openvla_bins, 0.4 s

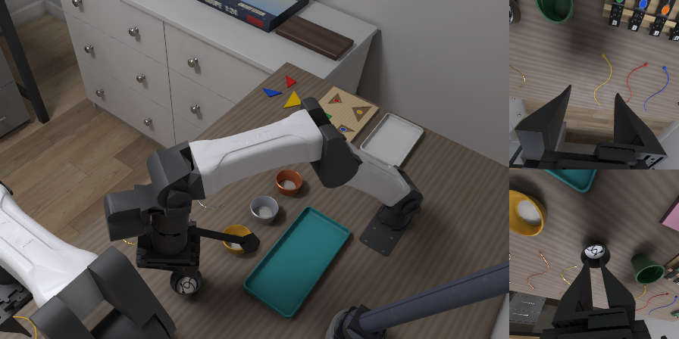R -110 178 817, -16 67 72, 7 74 -67, 19. L -311 215 690, -6 65 76, -59 58 -55, 75. Camera 808, 6 -65 -76

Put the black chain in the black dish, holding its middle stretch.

150 96 102 123 119 136 65 128 128 128 128 128 128 255
